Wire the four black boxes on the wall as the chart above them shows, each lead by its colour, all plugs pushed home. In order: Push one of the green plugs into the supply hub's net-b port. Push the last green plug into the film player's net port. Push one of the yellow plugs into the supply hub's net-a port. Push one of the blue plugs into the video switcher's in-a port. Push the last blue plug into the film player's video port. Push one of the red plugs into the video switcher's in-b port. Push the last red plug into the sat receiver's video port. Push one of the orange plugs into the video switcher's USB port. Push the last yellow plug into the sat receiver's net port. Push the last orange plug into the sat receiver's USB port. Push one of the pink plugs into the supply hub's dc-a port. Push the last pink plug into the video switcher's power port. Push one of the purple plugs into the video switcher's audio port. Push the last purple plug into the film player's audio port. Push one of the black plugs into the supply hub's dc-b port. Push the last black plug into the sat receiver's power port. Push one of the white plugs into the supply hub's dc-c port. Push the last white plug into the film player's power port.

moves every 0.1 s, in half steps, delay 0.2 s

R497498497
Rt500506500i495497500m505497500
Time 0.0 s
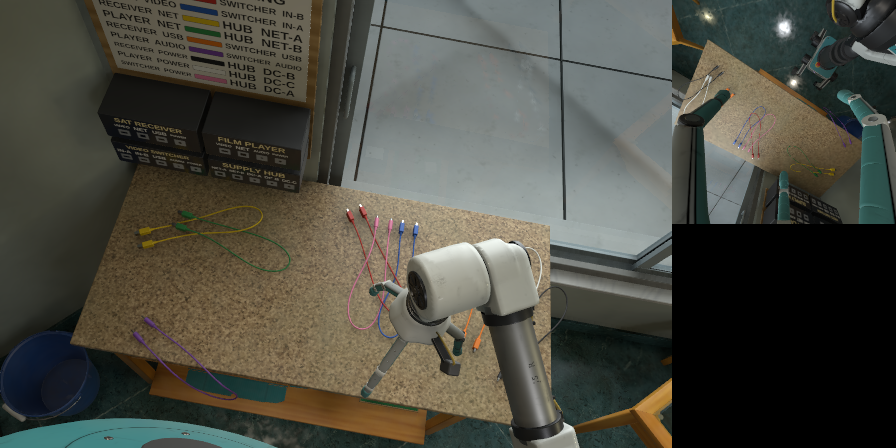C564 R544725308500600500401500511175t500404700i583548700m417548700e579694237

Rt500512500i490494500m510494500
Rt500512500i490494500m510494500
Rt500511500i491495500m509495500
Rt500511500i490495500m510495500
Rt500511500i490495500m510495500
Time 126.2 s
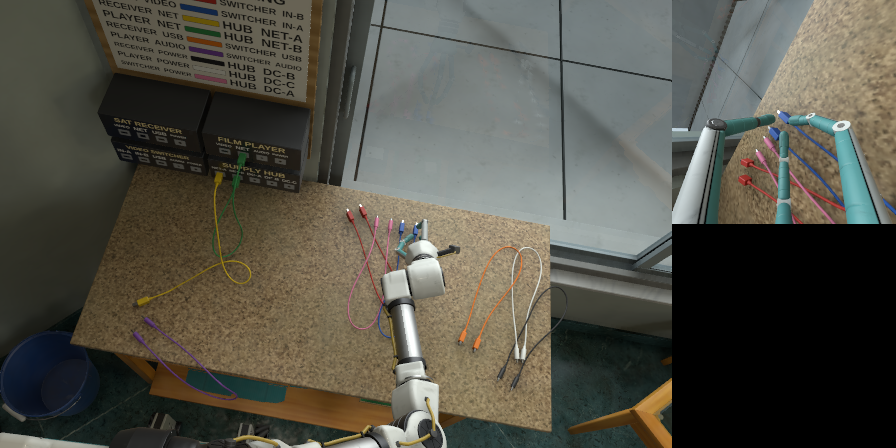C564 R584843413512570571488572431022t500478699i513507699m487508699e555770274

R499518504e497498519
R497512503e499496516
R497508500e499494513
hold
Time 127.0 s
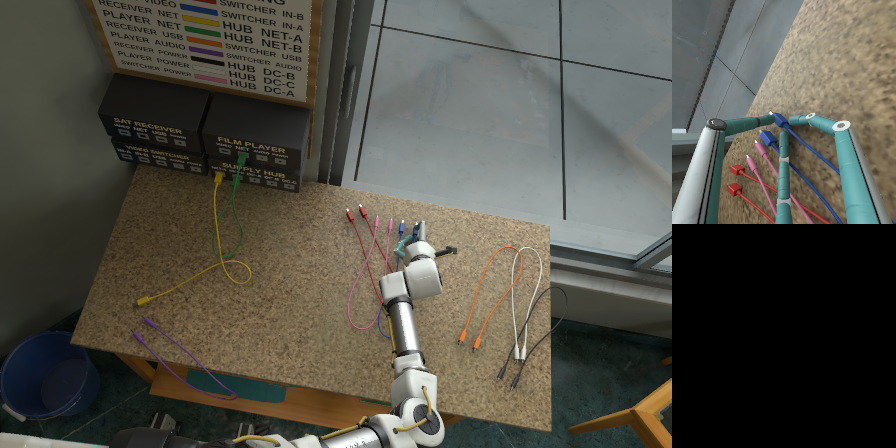C564 R584849415512569571488572431022t500478699i513507699m487508699e554769278

hold
R497494497
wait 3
Ri492496500m508495500
hold
hold
Ri495498500m504498500
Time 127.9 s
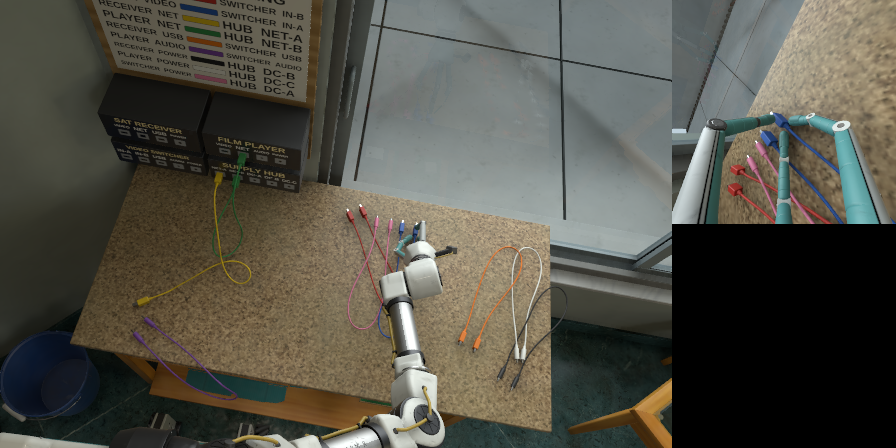C564 R584849415512569571488572432020t500478699i512507699m488507699e555769278

Ri493498499m506498499
Ri491497499m509498499
Ri489497498m511498498
Ri488497497m513498496
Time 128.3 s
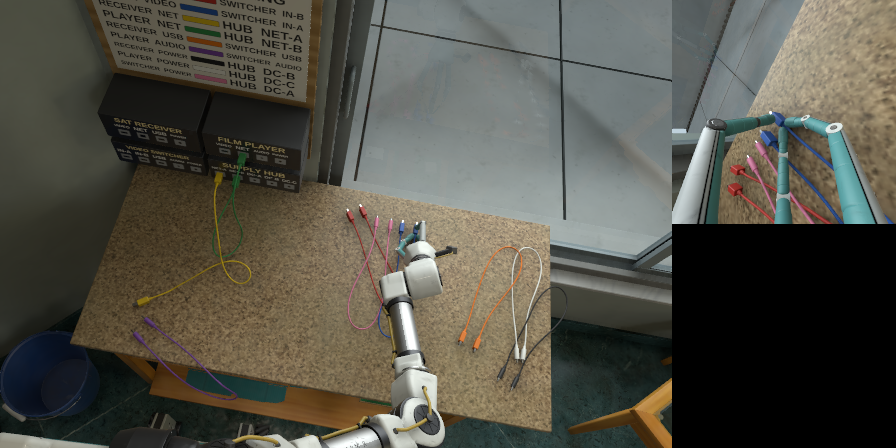C564 R584849415512569571488572431013t500478699i507503700m492503700e555769278

Ri487498495m514498494
hold
hold
hold
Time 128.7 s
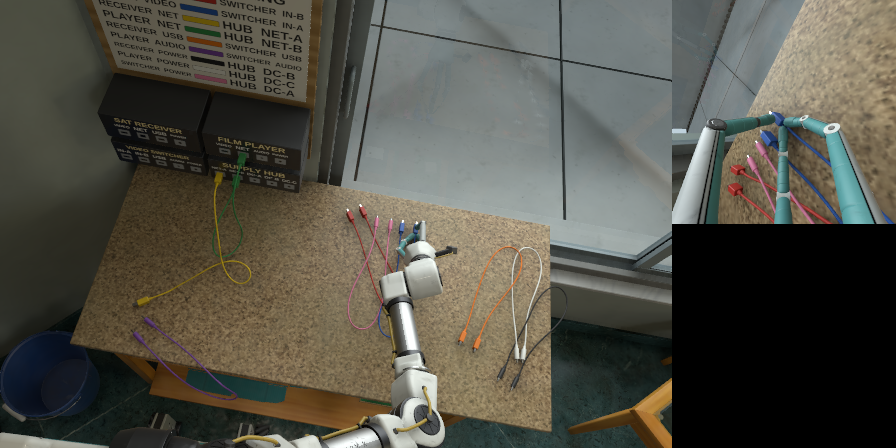C564 R584849415512569571488572432011t500478699i507502701m493503700e555769278

Ri505503500m495503500
Ri509505500m491505500
Ri511506500m489507500
Ri506504500m494504500
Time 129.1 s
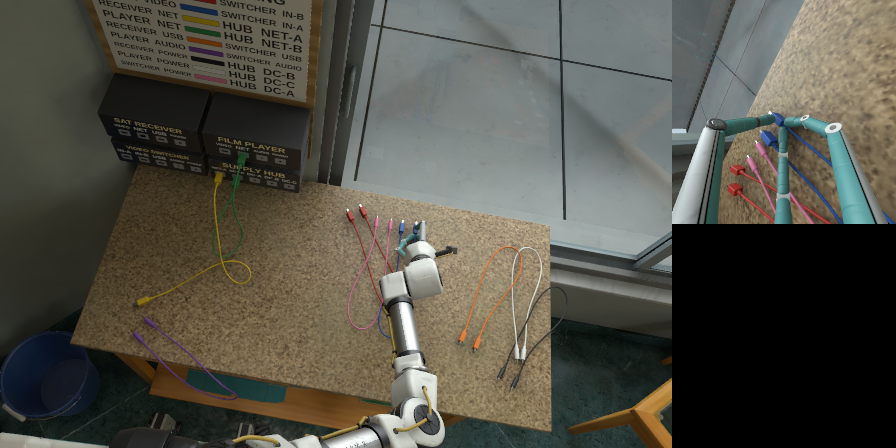C564 R584849415512569571488572432014t500478699i509504700m491504700e555769278

Ri499500500m501500500
Ri495498499m505498499
Rm505498500
hold
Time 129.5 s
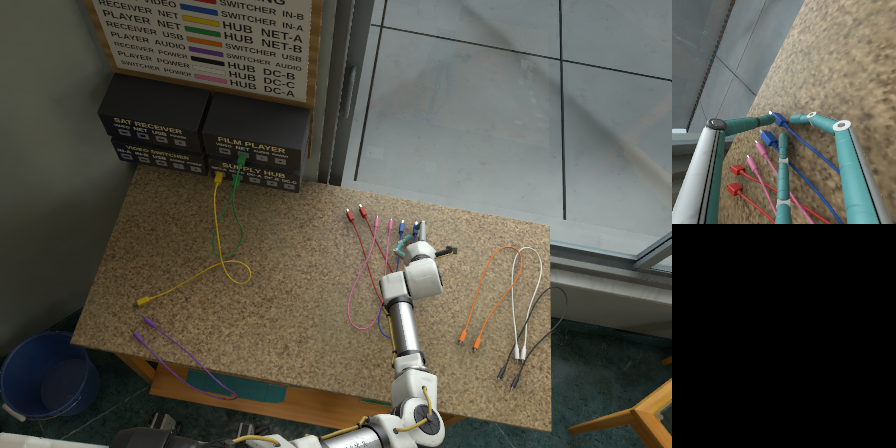C564 R584849415512569571488572431025t500478699i515508700m485508700e555769278

hold
Ri499500500
hold
hold
R497498497
R497500497500498500500
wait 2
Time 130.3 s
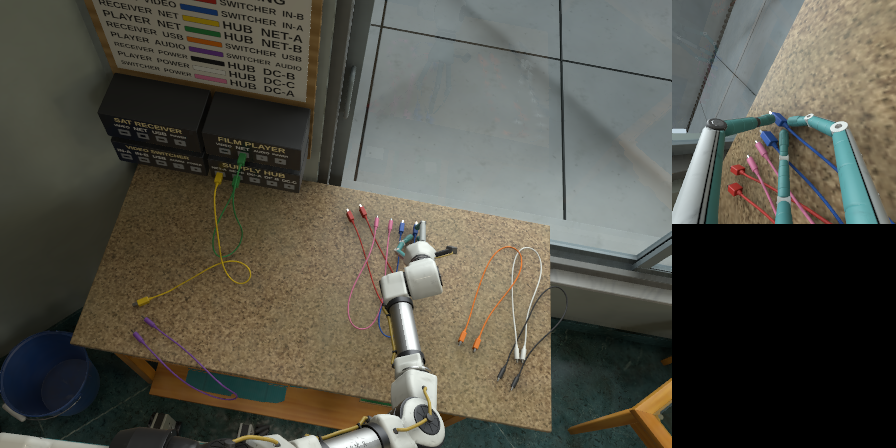C564 R584849415512569571488572432019t500478699i511506700m489507700e555769278

hold
Ri494497500m506497500
hold
hold
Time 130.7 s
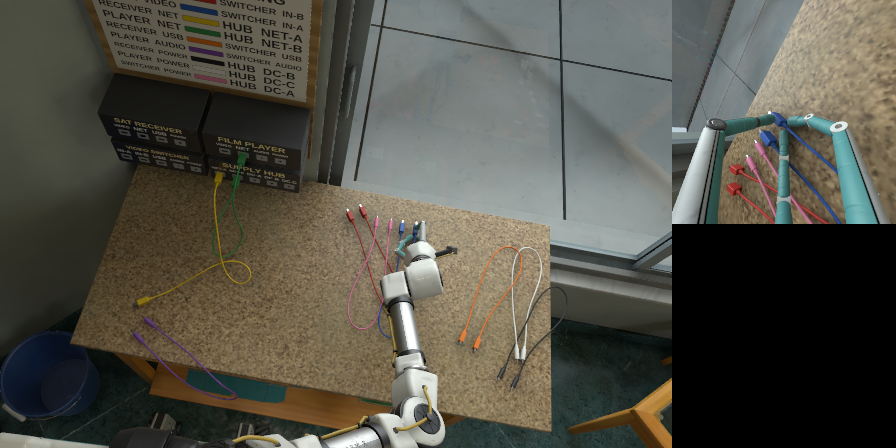C564 R584849415511569571489572431019t500478699i511506700m489506700e555769279

Ri495498499m505497498
Ri493497498m507497497
Ri491497497m509496496
Ri489497497m511497496
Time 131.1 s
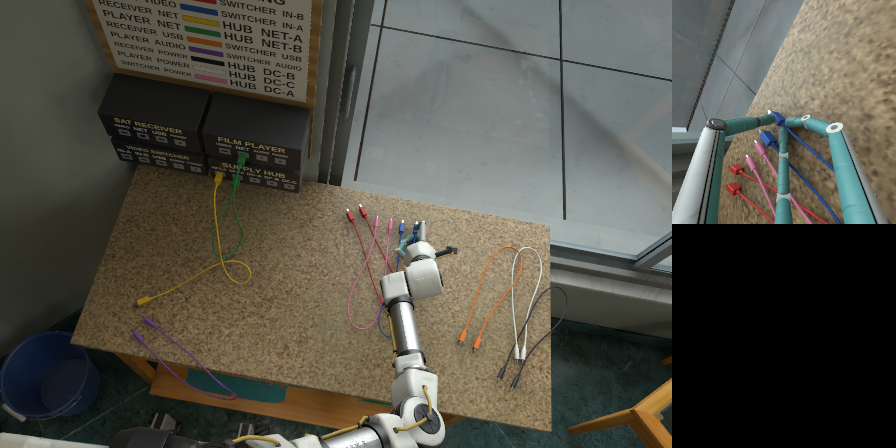C564 R584849415511570571489572431013t500478699i508504700m492504700e555769279

Ri488498496m513497495
Ri487499496m515498495
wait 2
R496492496
R496486496
R495474493
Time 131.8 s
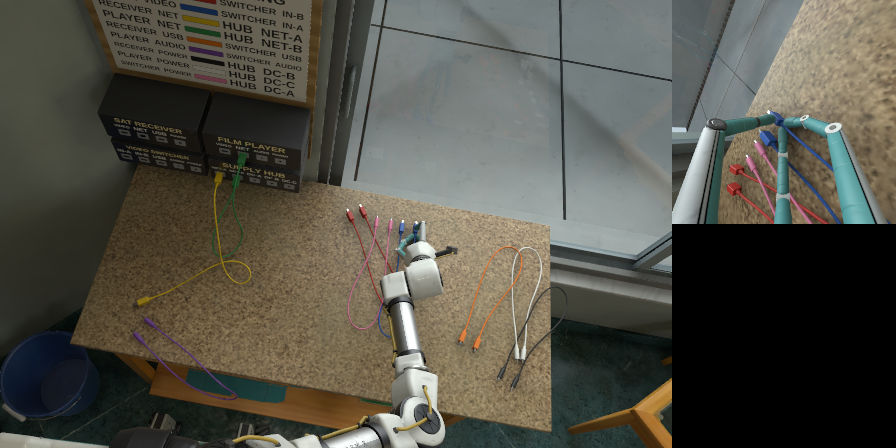C564 R584849415512570571489572431012t500478699i507502700m492502700e555769279

R495462490
R494452486
R494446483
R494452486
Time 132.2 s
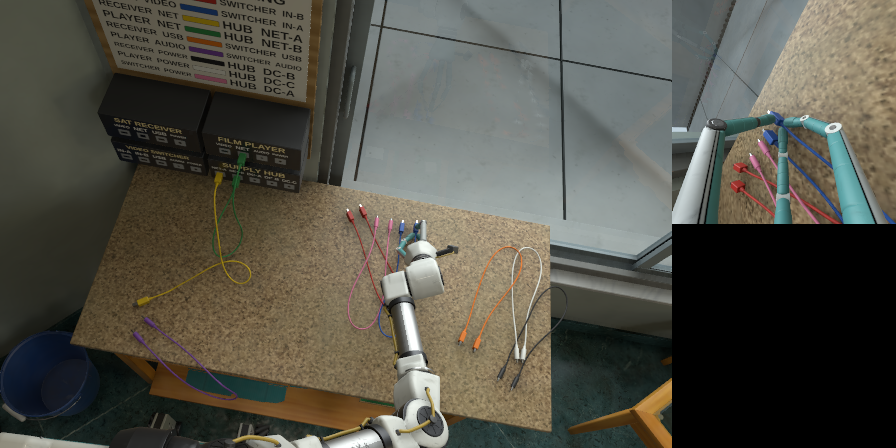C564 R584846415512569571489572431012t500478699i507502700m492502700e556767277

R495462487
R495478493
hold
hold
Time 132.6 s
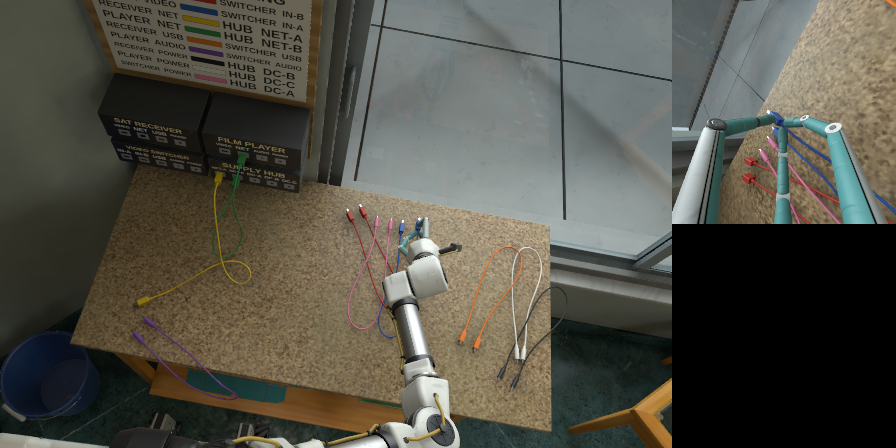C564 R584838412512569571489572431012t500478699i507502700m492502700e560763273

hold
R497478503503502500500
R499456510506504500500
R500424521510506498500
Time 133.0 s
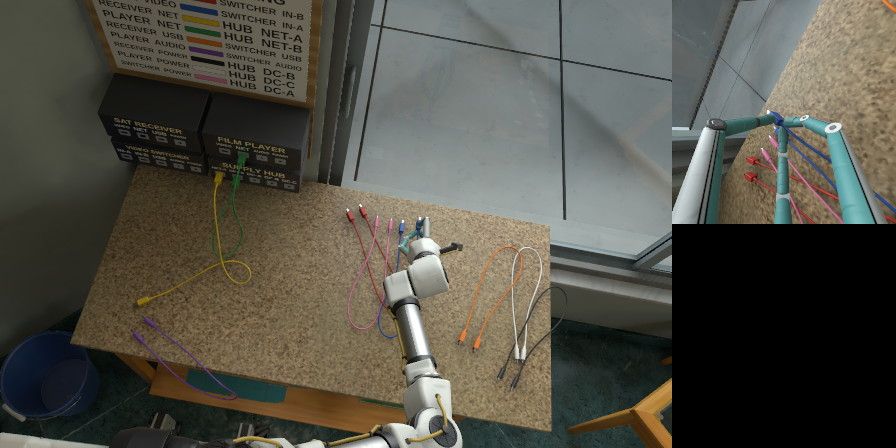C564 R584837412512570571489572431012t500478699i507502700m492502700e560762273

R500402527513508498500
R502386534514510497500e503492506
R500378535515512495500e502494510
R500372535517512496500e501494511
